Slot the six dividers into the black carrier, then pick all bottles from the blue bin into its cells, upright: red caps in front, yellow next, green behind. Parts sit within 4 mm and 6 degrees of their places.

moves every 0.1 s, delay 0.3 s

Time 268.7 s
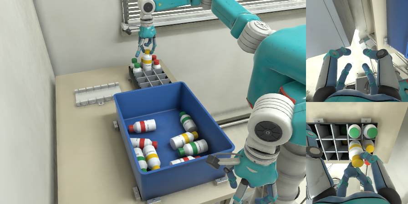C537 R489635527501600501545499589072t500397602i519500627m500483579r482500627e560574538 L547625328501600500428501570043t500528623i528500623m500472623r472500623e611558299

R500505498502499499500
R499512496505500498500
R499516495507500497500
R498518495508500497500
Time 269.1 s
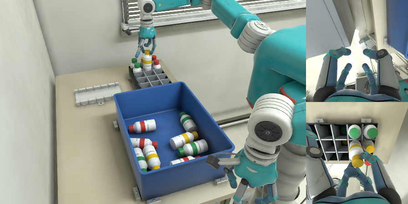C537 R488635527501600501545499589072t500397602i519500627m500483579r482500627e560574538 L547625328501600500428501570043t500528623i528500623m500472623r472500623e611558299

R498519495508500497500
R499519495507500497500
R500517497
R500514499502500500500
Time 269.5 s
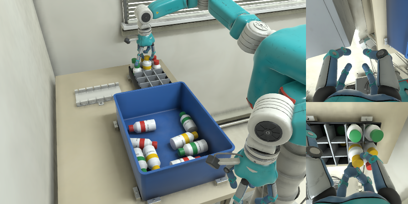C537 R488643525505599511545487589072t500397602i519500627m500483579r482500627e555573535 L547625328501600500428501570043t500528623i528500623m500472623r472500623e611558299

R501507500
hold
hold
hold
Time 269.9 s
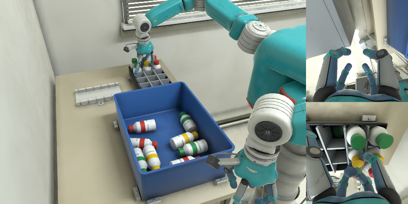C537 R487650524507598517544482588072t500397602i519500627m500483579r482500627e550574532 L547625328501600500428501570043t500528623i528500623m500472623r472500623e611558299

Ri506500501r494500501
Ri505500500r495500500
Ri505500500
Ri505500499r495500499
Ri504500499r495500499
Ri504500499r495500499
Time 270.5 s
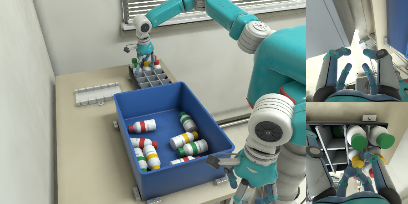C537 R487650524507598517544481588072t500397602i521500627m500483579r479500627e550574532 L547625328501600500428501570043t500528623i528500623m500472623r472500623e611558299

Ri502500499r497500499
Ri501500499r499500499
Ri499500498r501500498
hold
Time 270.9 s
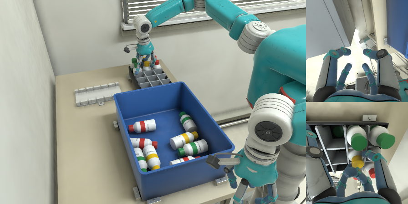C537 R487651524507598517544482588072t500397602i526500626m500483579r474500626e550574532 L547625328501600500428501570043t500528623i528500623m500472623r472500623e611558299

Ri498500498r501500498
Ri499500499
R500497500
R500487500
R501474500
R501459501
R502448499500499500500
